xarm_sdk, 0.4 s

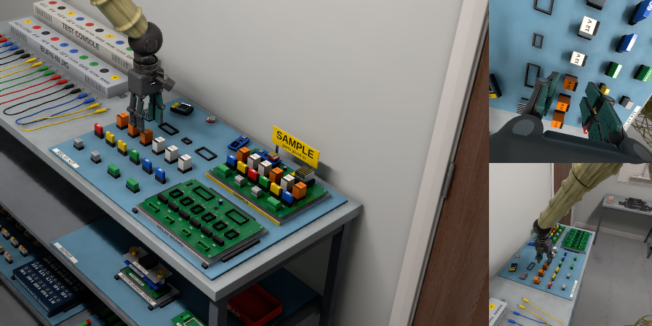R 784 -217 86, -1 0 -100, -100 5 1, 48. Base. Camera -365 -1565 1147, 63 54 -56, 68 -73 6
arm.set_servo_cartesian([783.6, -217.3, 86.5, 179.6, -0.3, -93.1])
arm.set_gripper_position(368)
base.move(0.0, 0.0, 0.0)

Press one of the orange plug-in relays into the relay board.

arm.set_servo_cartesian([783.5, -217.5, 51.7, 179.7, -0.3, -93.1])
base.move(0.1, 0.0, 0.0)
